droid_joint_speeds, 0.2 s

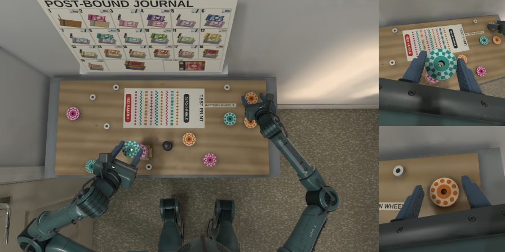R joints 68 41 -70 83 48 -53 -144, 676 -223 47, 71 12 -70, 17 -99 -1, 67. L joints 98 64 -56 120 89 -85 -146, 454 220 324, 65 -29 -70, -41 -91 0, 52. Torso joints 252. Base. Camera 411 47 1185, 13 -1 -99, -1 -100 1

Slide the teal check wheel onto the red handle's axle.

[0.00, 0.00, 0.00, 0.00, 0.00, 0.00, 0.00, 0.40, -0.13, 0.08, -0.03, 0.14, -0.08, 0.12, 0.04, 0.62, 0.000, 0.000, 0.000, 0.00]
